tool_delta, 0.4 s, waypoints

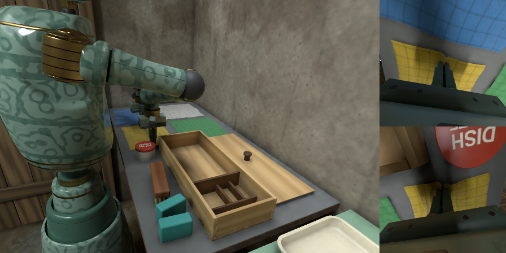R -150 442 866, 0 100 0, -92 0 -39, 3. L -231 441 1057, 1 100 -1, 92 -1 40, 3. Base. Camera 1263, 1 39 92, 100 -3 0

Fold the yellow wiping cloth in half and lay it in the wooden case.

R499500471500500500503 L500500471500500500503 B500500500
